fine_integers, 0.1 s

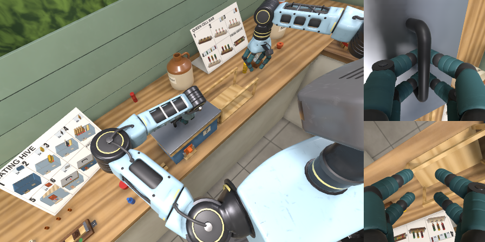R 561 -222 1126, 0 0 -100, 16 99 0, 27, tips 19 -22 131, 19 21 131, -19 21 131, -19 -22 132. L 522 158 1025, 44 17 -88, 83 31 47, 0, tips 19 4 129, 19 -5 130, -19 -6 131, -19 3 130. Base. Camera 32 237 1673, 58 -8 -81, -35 -93 -15
56113,-22203,112644,2517,31289,33,2671,1863,-2153,13088,1857,2137,13149,-1857,2135,13136,-1857,-2166,13152,52161,15783,102500,15986,23113,5815,0,1856,413,12877,1857,-479,13045,-1857,-571,13058,-1857,341,12981,0,0,0

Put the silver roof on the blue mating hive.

56078,-22219,112661,2517,31289,47,2634,1863,-2158,13084,1857,2058,13097,-1857,2094,13127,-1857,-2097,13140,52123,15784,102649,15993,23121,5813,1196,1856,2013,13077,1857,-1979,13045,-1857,-1971,13058,-1857,1941,13081,1,-13,-6
